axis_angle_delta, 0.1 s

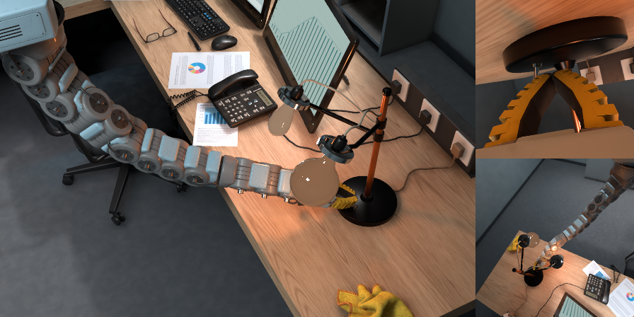R 837 -363 50, 85 -25 -47, 28 96 0, 0. Base. Camera 58 -1334 1541, 27 62 -73, 91 -42 -3

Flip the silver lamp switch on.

position: -2.2 1.3 1.1; rotation: 0.19 -0.94 -0.28 0.3; gripper: 4.0
base: 0.0 0.0 0.0
